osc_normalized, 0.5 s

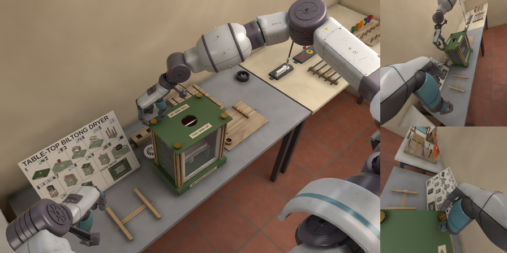R 760 122 299, -1 -1 -100, 50 87 -1, 15, tips 15 32 153, 29 81 155, 9 56 87. L 458 520 439, 0 0 -100, -70 71 0, 77, tips 21 -9 154, 30 -106 155, 6 -107 154. Base. Camera 11 572 1241, 50 -43 -75, -65 -76 0

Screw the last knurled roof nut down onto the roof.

[0.000, 0.000, 0.000, 0.000, 0.000, 0.000, 1.00, 0.011, 0.096, -0.003, 0.002, -0.100, -0.014, 0.000, 0.000, 0.000, 0.000, 0.000, 0.000, 0.000, 0.000, 0.000, -0.29, 0.000, 0.000, 0.000, 0.000, 0.000, 0.000, 0.000, 0.000, 0.000, 0.000, 0.000, 0.000]
